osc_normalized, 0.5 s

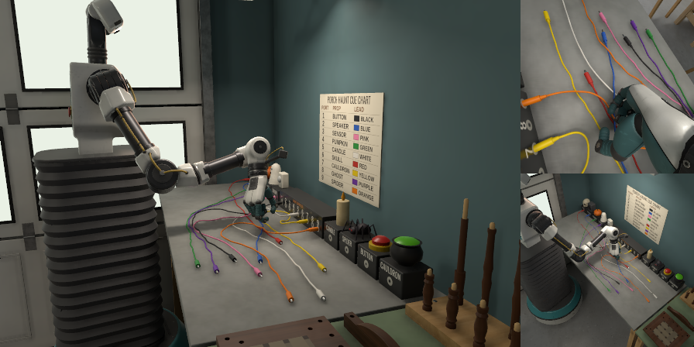R 448 -474 44, 43 -3 -90, -78 -52 -35, 14, tips 18 26 106, 18 67 108, 6 43 74, -10 41 66, -21 39 60. Base. Camera -75 -1548 419, 41 89 -19, 91 -42 -2

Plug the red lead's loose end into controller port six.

[-0.075, -0.459, -0.078, -0.204, 0.380, -0.074, 0.70, 0.000, 0.000, 0.000, 0.000, 0.000, 0.000, 0.000, 0.000, 0.000, 0.000, 0.000, 0.000, 0.000, 0.000, 0.000, 0.000, 0.000, 0.000]
